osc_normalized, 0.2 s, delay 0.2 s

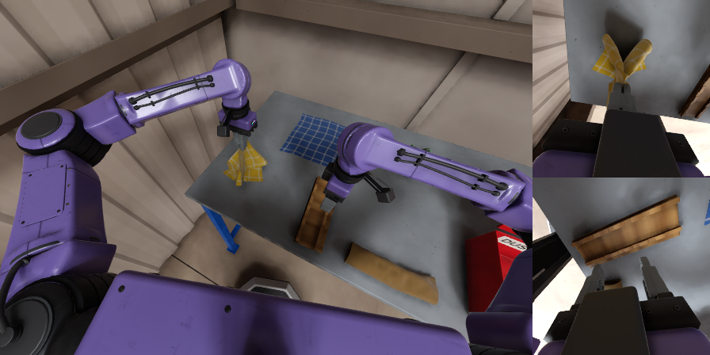R 391 -131 133, 0 0 -100, 89 -45 0, 60. L 527 151 158, 0 0 -100, -30 -95 0, 2. Base. Head 9 56. Camera 121 11 600, 55 8 -83, 15 -99 0

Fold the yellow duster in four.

[0.000, 0.000, 0.000, 0.000, 0.000, 0.000, -0.27, 0.012, -0.008, -0.014, 0.000, 0.000, 0.000, 0.93, 0.000, 0.000, 0.000, 0.000, 0.000]
